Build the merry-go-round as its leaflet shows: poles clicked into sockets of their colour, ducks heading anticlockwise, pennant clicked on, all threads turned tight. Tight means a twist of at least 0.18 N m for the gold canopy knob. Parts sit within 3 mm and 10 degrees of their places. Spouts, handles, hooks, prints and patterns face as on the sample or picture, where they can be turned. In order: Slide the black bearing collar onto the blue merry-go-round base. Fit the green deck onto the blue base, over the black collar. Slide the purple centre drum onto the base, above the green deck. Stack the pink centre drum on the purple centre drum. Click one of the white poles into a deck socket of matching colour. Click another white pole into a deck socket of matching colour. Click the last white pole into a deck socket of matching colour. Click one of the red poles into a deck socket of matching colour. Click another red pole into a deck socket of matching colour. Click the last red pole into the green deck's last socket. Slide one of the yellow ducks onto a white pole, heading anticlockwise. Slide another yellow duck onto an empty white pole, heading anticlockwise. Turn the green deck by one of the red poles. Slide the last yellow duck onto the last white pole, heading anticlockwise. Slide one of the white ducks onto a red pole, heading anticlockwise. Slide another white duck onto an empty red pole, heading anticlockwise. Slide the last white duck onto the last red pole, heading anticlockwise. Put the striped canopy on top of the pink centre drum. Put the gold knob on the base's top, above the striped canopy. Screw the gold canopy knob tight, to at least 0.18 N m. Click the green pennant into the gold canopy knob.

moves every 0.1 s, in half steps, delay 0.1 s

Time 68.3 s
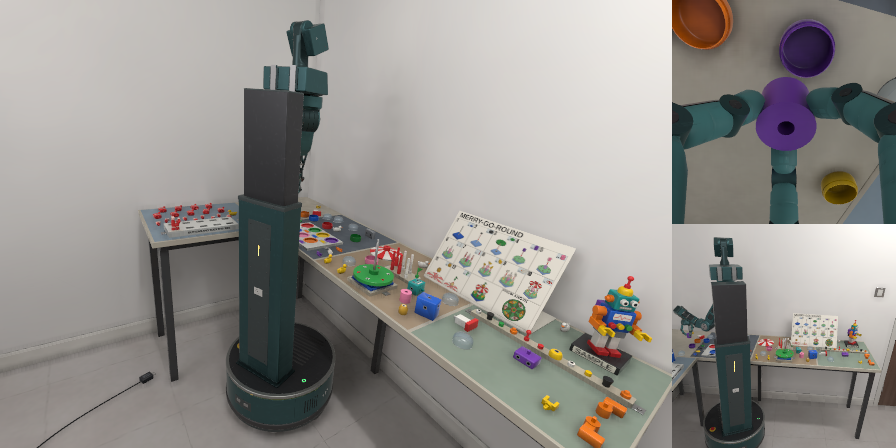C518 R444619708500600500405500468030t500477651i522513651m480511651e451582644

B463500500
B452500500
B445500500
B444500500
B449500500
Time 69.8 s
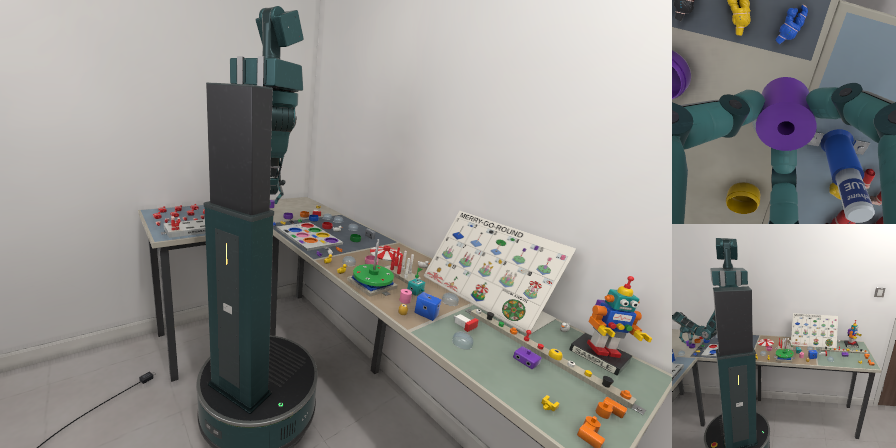C518 R423619674500600500405500468030t500477651i522513651m480511651e430582610

hold
R523502487500498500500
R545502467500494500500
R571502448500494500500
R590500433
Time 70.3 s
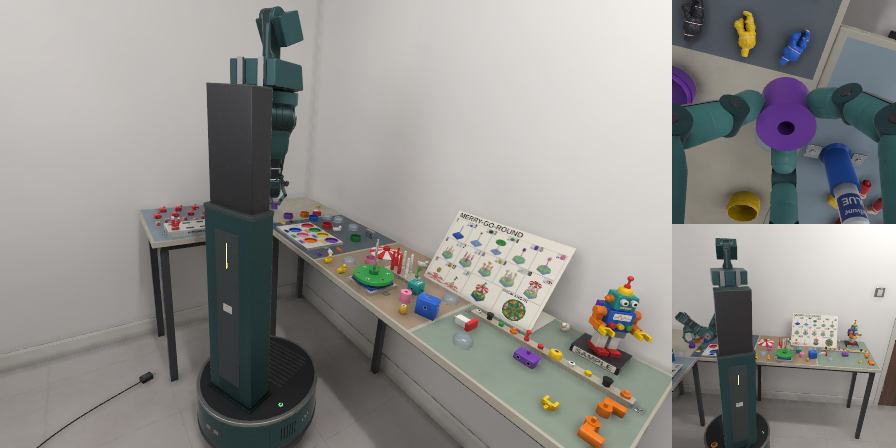C518 R429619669500600500406500465030t500477651i522513651m480511651e433584607

R601498424500502500500
R601494422500506500500
R599492418499510498500
R596490415499514498500
R595488414499518498500
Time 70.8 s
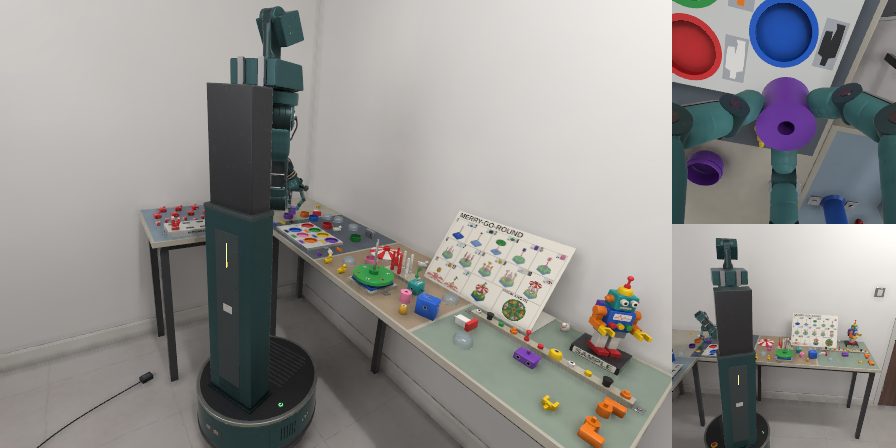C518 R456618648500600500405500470030t500477651i522513651m480511651e444592587

R593486415499522498500
R591484414499524498500
R588484414499526498500
R588484414499526498500
R588482414497526500500
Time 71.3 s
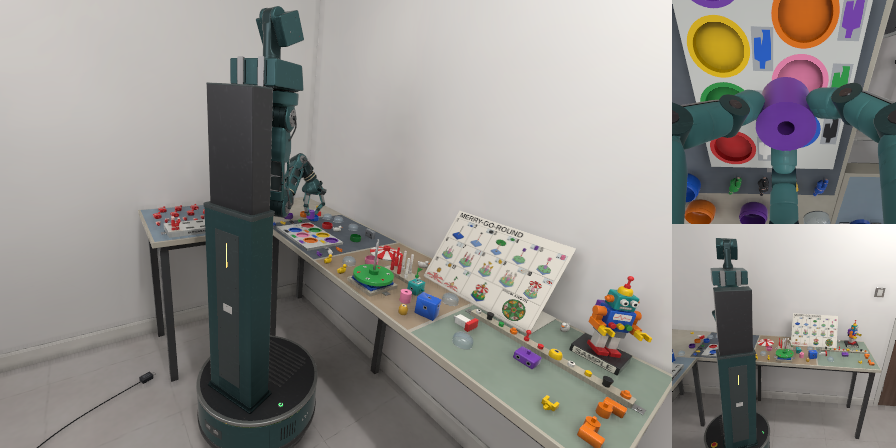C518 R481613625499600501400499491030t500477651i522513651m480511651e447594572

R585482414497528500500
R584482412499528498500
R581480409499528498500
R580478407498528497500
R578476404498526497500
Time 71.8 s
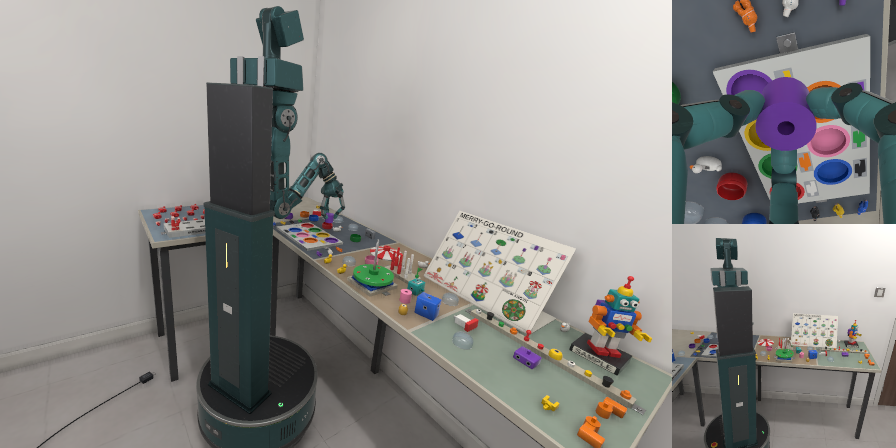C518 R503608600499600501401499517030t500477651i522513651m480511651e448594570

R575474401499526498500
R570472398499526498500
R566470396497524500500
R565468394497524500500
R562468394499524498500
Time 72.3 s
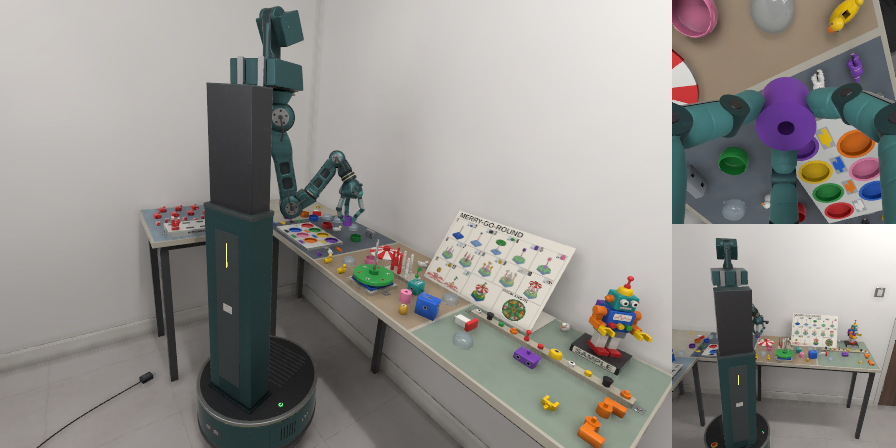C518 R523600570500600500409500541030t500477651i522513651m480511651e465592571

R562468394499526498500
R559466393498526501500
R555466394498528501500
R550468395499530498500
R546476399499530498500
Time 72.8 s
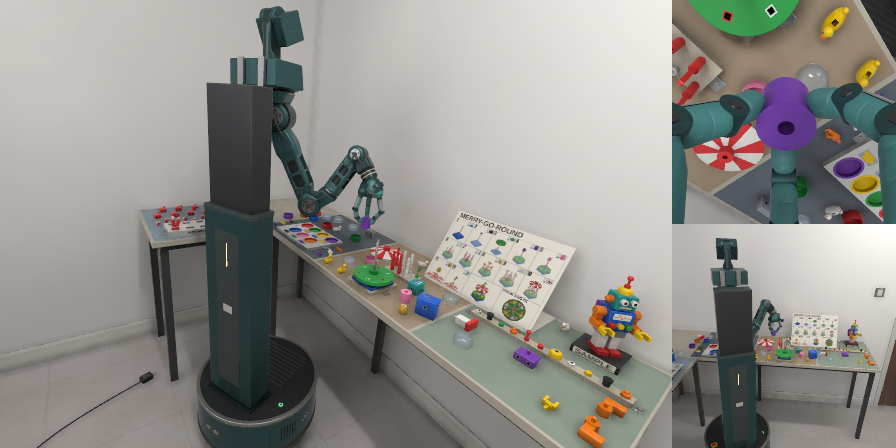C518 R537592544499600501420499561030t500477651i522513651m480511651e481586563

R539486407499530498500
R530498428499524498500
R522506453499516498500
R510506477497508500500
hold
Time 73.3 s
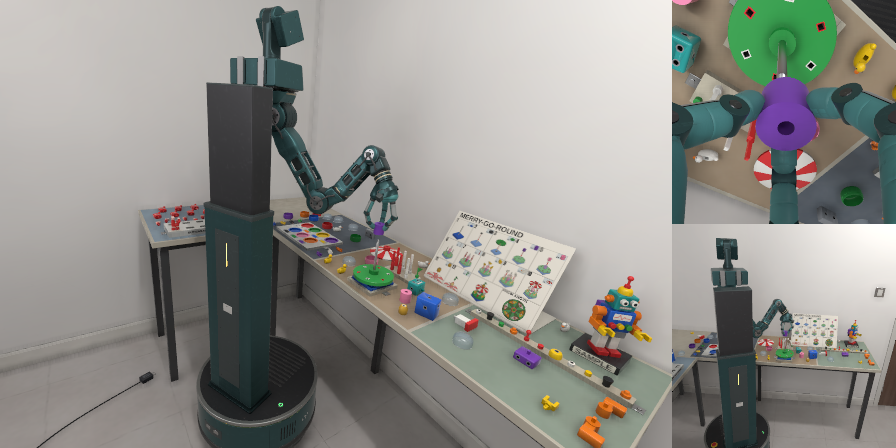C518 R545590524500600501435499576030t500477651i522513651m480511651e491580553

hold
R500500500499500498500
R500500500t500519491i475487486
R500502500
R500514500
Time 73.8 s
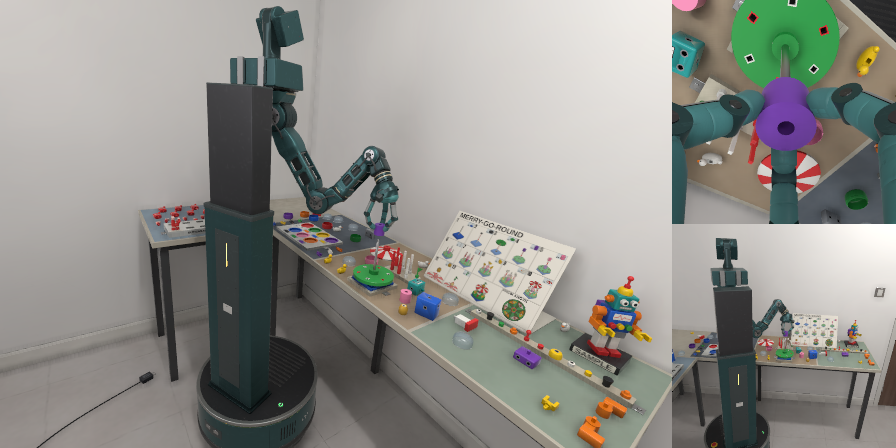C518 R545591524500600500435501576030t500477651i522513651m480511651e490580553

R500524497
R500524497i475487486
R500520500i475487486
R500528500i475487486
R500540500i475487486
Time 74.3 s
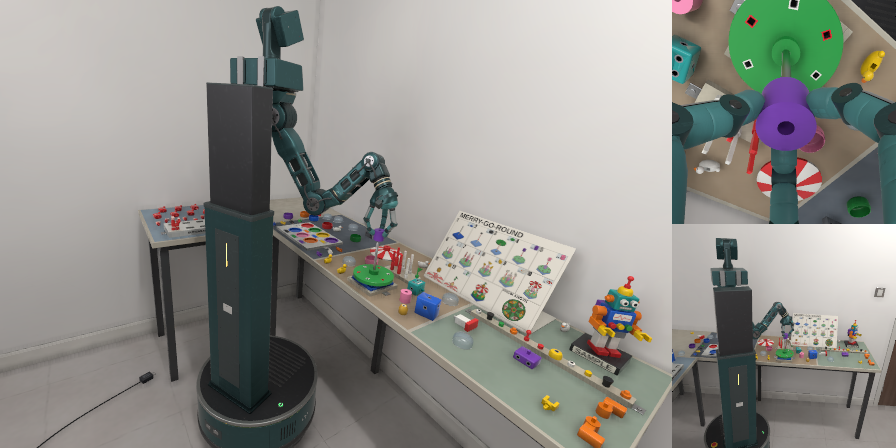C518 R546596523500600500435500576030t500477651i522513651m480511651e488582554

R500554500i474487486
R500564500
R500568500
R500568500500500500500i475487486
R500566500i475487486
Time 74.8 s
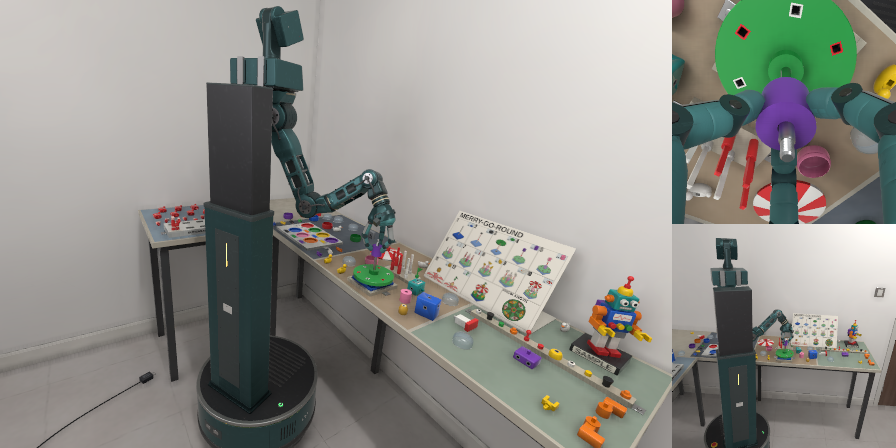C518 R546613523500600500435500576030t500477651i522513651m480511651e481586557

R500558500i474487486m525487486
R500544500i475487486m525487486
R500530500i474487486m525487486
R500514500i474487486m525487486
Ri474487486m525487486
